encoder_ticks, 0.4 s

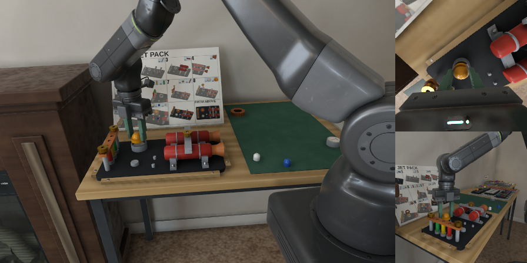R joints -50 58 66 0 57 84, 502 428 860, 0 0 -100, -56 -83 0, 39. Torso joints 470. Camera -235 312 1229, 89 -9 -45, -13 -99 -4
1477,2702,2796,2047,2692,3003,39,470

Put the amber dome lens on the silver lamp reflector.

1479,2703,2797,2047,2690,3002,0,470
